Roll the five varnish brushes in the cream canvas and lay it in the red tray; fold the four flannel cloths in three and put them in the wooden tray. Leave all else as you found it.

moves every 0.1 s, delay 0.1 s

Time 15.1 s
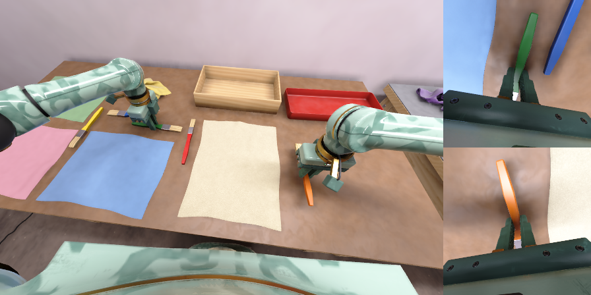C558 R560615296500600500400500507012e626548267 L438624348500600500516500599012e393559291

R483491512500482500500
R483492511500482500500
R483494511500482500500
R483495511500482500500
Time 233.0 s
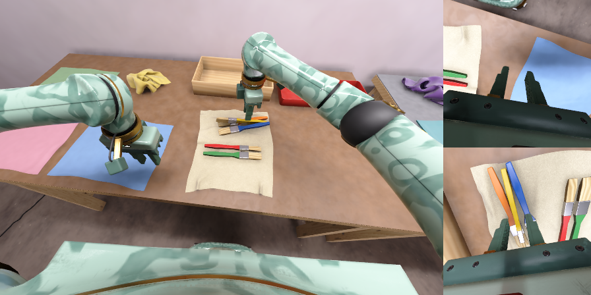C558 R523612350500600499504499400030e572564297 L452604298500600500400500510031e381550282

R500513501
R499513501
R499512501500499500500
R499512500500499500497
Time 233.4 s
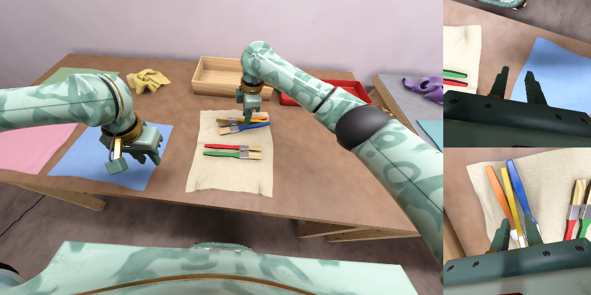C558 R522617351500600499506499400027e570567297 L452604298500600500400500510031e381550282

R499512500
R499511501501499500500
R500507501
hold
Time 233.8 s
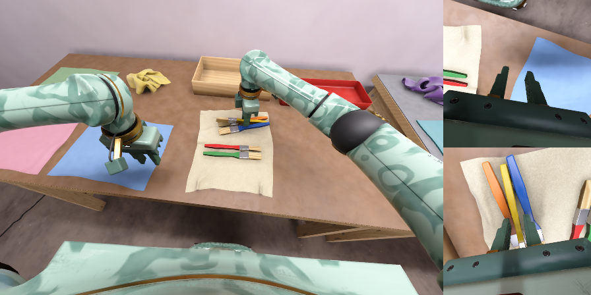C558 R522622351500600499507499400024e569569296 L452604298500600500400500510031e381550282

hold
R500501499500500500496
hold
R501501499500500500496
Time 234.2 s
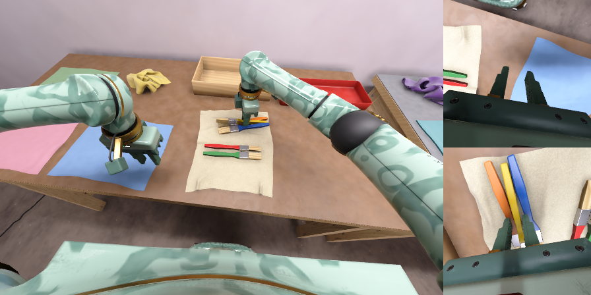C558 R522622351500600500507500400020e569569296 L452604298500600500400500510031e381550282

hold
R501501499499500500496
hold
R500501500500500500497
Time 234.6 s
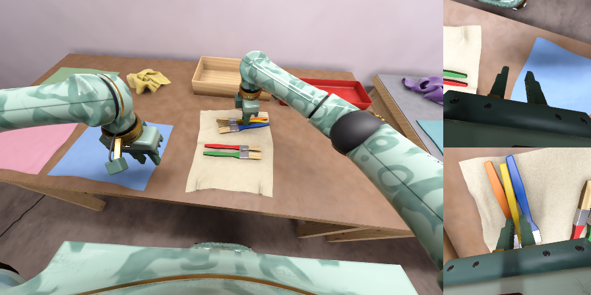C558 R522622351500600499507499400012e569569296 L452604298500600500400500510031e381550282

hold
R500501500500500500497
L500500500
hold
hold
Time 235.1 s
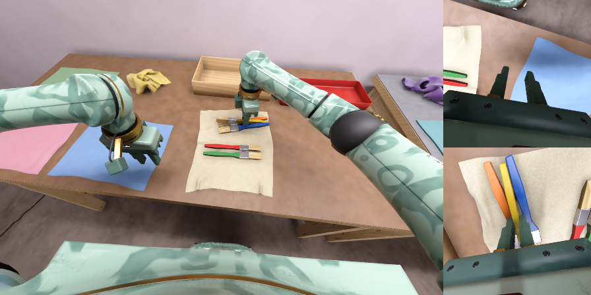C558 R522622351500600499507499400009e569569296 L452604299500600500400500510031e381550282

R503492499
R507482498
R515474496
R521471493500499500500
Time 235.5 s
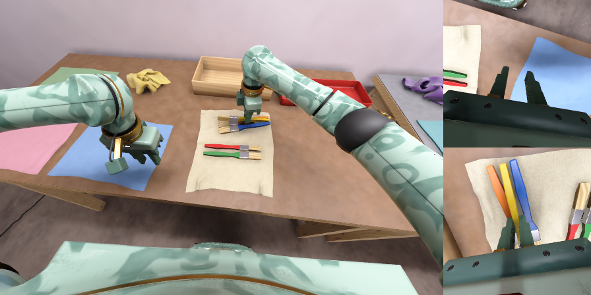C558 R525616350500600500507500400009e573567296 L452604298500600500400500510031e381550282

R524476492500494500500
R522483492500488500500
R519489493499483499500
R517492493499481499500
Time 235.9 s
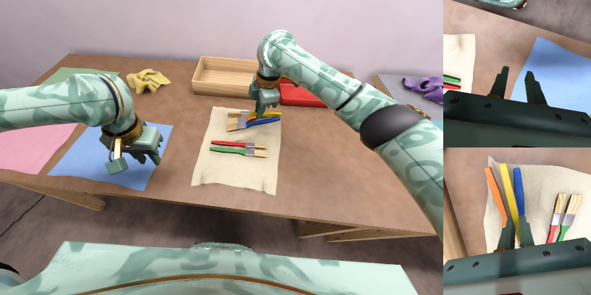C558 R533608348500600500518500402009e581564295 L452604298500600500400500510031e381550282

R515494494499481500500
R515495494499481500500
R514495494499480500500
R514496494500480500500
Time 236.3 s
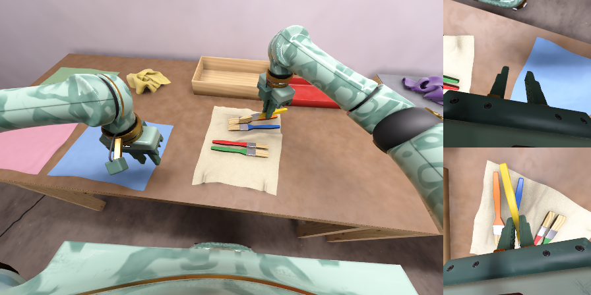C558 R539606345500600499545499411009e587564293 L452604298500600500400500510031e381550282

R514497495500481500500
R513497495500481500500
R513497495499481500500
R513497494499481500500e508505494
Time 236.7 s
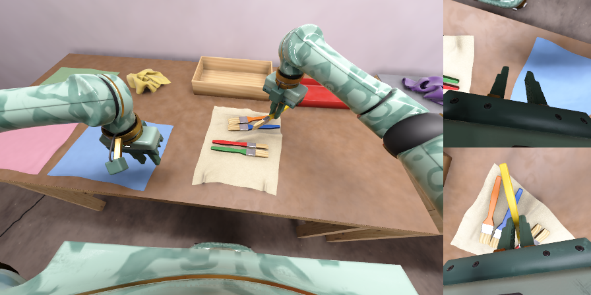C558 R546605343500600500571500429009e593566290 L452604298500600500400500510031e381550282

R514497495500481500500
R513498494500481500500
R512498495500481500500
R512498495500481499500
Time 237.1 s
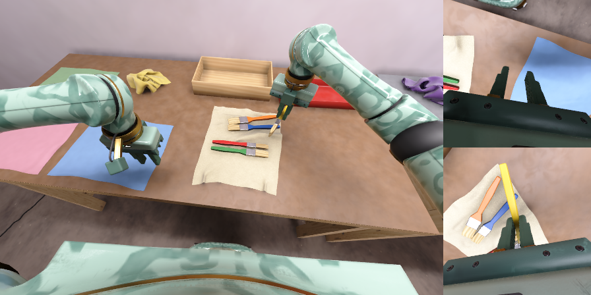C558 R551604341500600500588500452009e597568287 L452604299500600500400500510031e381550282

R513499495500480499500
R513499495499480500500 L501499500500501500500
R513498495499481500500 L508496504500506500500
R512499494499481500500 L515492510500513500500
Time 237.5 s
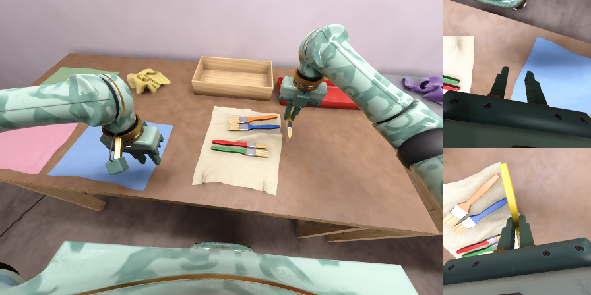C558 R557604339501600500598499479009e600569285 L454604299500600500401500513031e382550283

R513499495500481500500 L522491515500517500500
R513499495500481500500e510500493 L526493518500518500500
R512499495500481500500 L529495519500519500500
R512500495499481500500 L529497520500519500500
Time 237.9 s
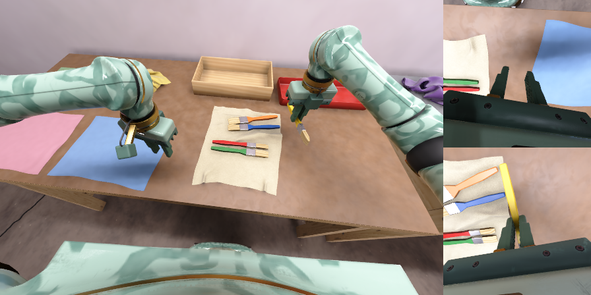C558 R562603337501600501600499507009e604570282 L464601306500600500408500538031e392550292

R512500494499481500500e510499493 L531498521500519500500
R513499494500481500500e511497492 L531499522500519500500
R513499495500481500500e509500492 L532500522500519499500
R512500495500481500500 L533502523501519499500
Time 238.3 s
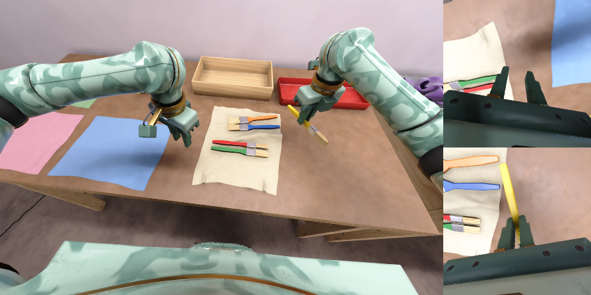C558 R567604335501600501594499534009e608570279 L477601316500600499422500562031e406553300

R511501495499481500500 L534504524501519500500
R512500495499480500500 L535504524501519500503
R513500494500480500500e508501492 L535504524500519499500e540514509
R513500494500481500500e510498491 L536506525500519499500
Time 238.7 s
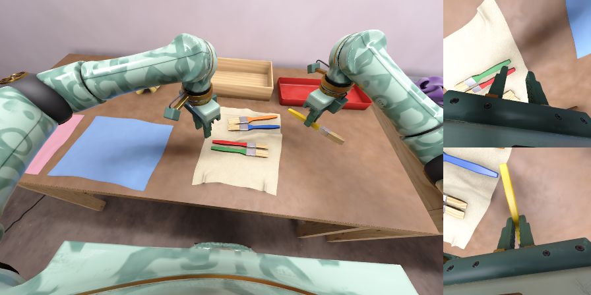C558 R572604333500600500580499560009e611571275 L491602326500600499442501581034e422557305

R513500495500481500500e511496492 L537508525501519500500
R512501495499481500500 L538510525501519500500
R513501494499481500500 L540512526501519499500
R513500494500481500500 L540515526501518499500
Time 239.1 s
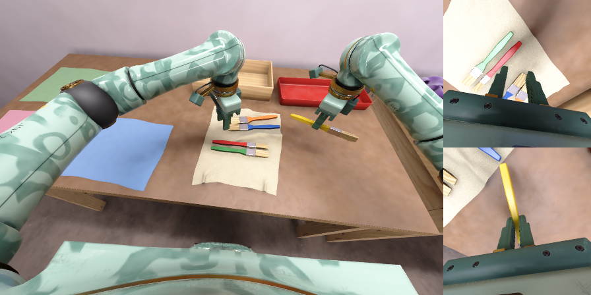C558 R577604331500600500561500579009e614571272 L508606336500600499466501594034e442561306

R513501494500481500500 L537517522501513500500
R512501495500482500500 L532518518501507500500
R508501496500488500500 L525518512
L518516508
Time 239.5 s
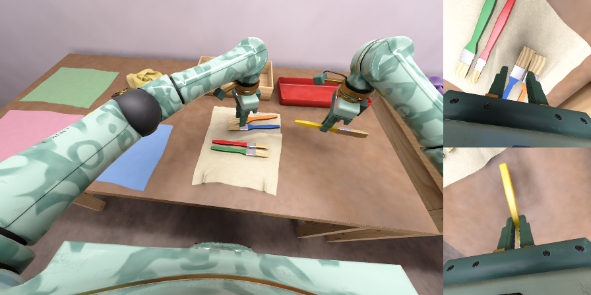C558 R582605329500600501540499592009e616573268 L521613344500600498479502598034e462562303

L510509505
R499499500
hold
hold
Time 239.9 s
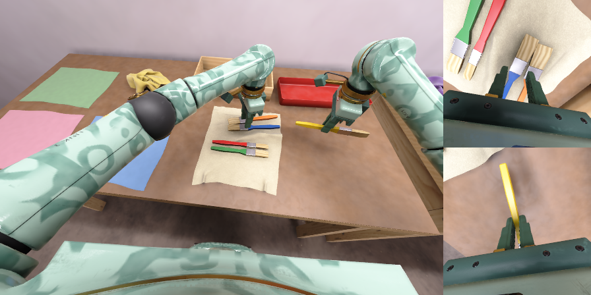C558 R582605329500600501540499592009e616573268 L524615346500600500479500598034e466562302

L499500500
L498500499 B501499500
L496499498 B502497500
L494499497 B503494500
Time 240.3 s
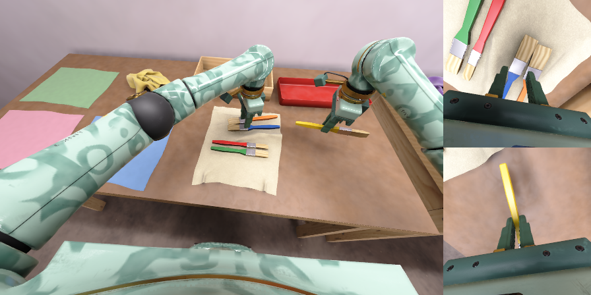C558 R582605329500600501540499592009e616573269 L524615346500600500478500598034e465563302

L491500496 B504491500
L490500494 B506490500
L488500494 B507489500
L487499494 B507487500
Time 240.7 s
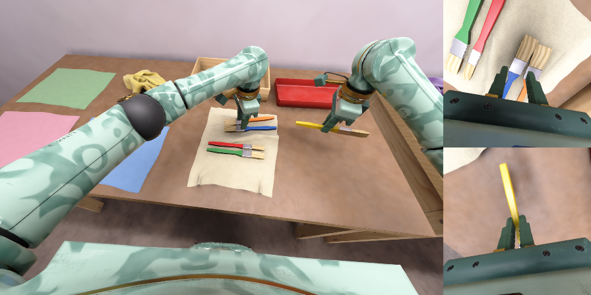C558 R582605329500600501540499592009e616573269 L519615343500600500478500598034e458565303

L486499493 B507486500
L487499492500500500500 B507487500
L486499493 B507487500
L487499494 B507488500
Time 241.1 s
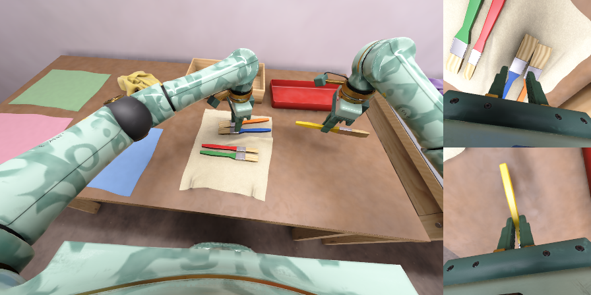C558 R582605329500600501540499592009e615573268 L514615341500600500479500598034e451567304

L490500494 B507489500
L491500495 B506491500
L492499496 B504493500
L495499497 B502495500
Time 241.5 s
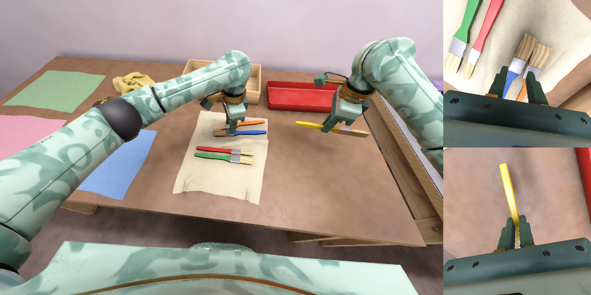C558 R582605329500600501540499592009e616573268 L510615339500600500478500598034e446568304

L497499498
hold
hold
hold
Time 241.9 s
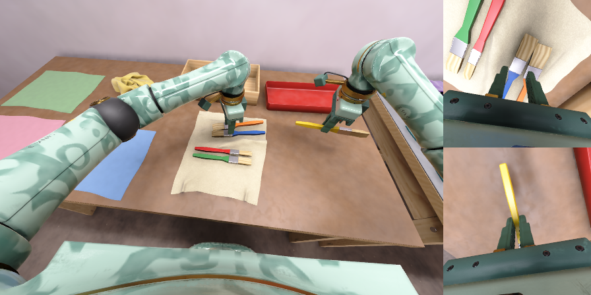C558 R582605329500600501540499592009e616573268 L509615338500600500479500598034e445568304

hold
L507501500500504500500
L514503500500508500500
L519505499500509500500
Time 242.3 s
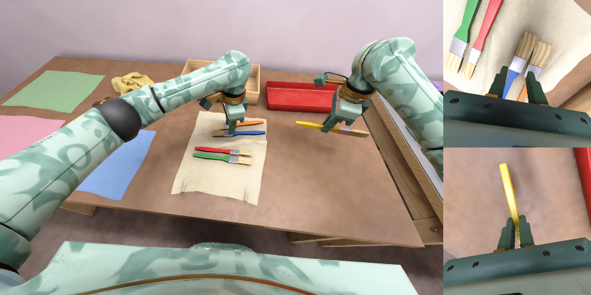C558 R582605329500600501540499592009e616573269 L512616338500600499484501599034e448568304

L519504500500509500500
L519504500500510500500
L517503500501509500500
L511502499501506500500
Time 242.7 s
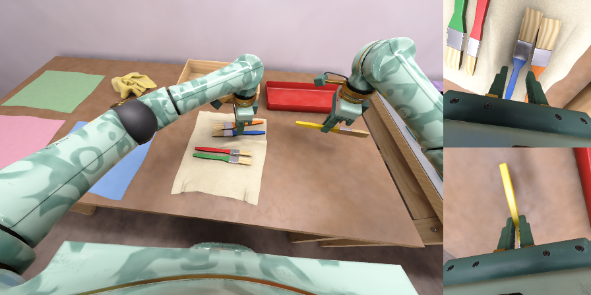C558 R582605329500600501540499592009e616573269 L520618339500600499497501600034e456568302

hold
L500500500
hold
L500500500
L500504499
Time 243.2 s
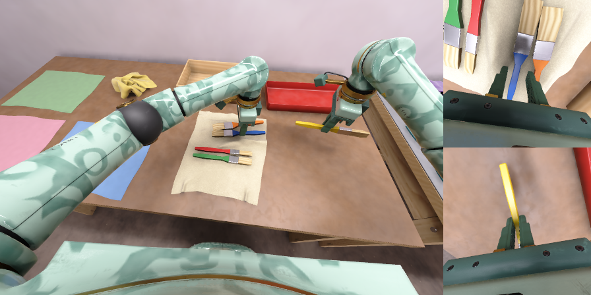C558 R582605329500600501540499592009e616573269 L521618339500600500499500600034e458568302

L499510499
L499513499
L499512500
L500507499
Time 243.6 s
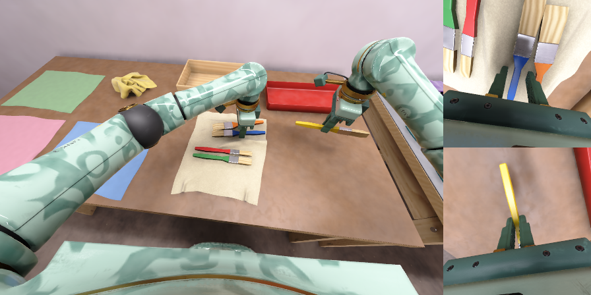C558 R582605329500600501540499592009e616573269 L520622339500600500499500600034e458570301

hold
L500499499500500500497
L500499500500500500496
L500499500500500500496
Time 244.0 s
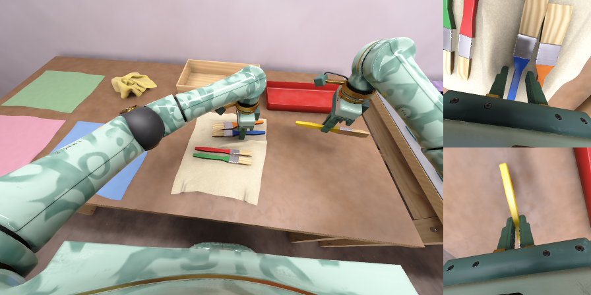C558 R582605329500600501540499592009e616573269 L520624339500600500499500600030e458571301

L500499500500500500496
L500499499500500500496
L500500499500500500496
L499500499500500500496
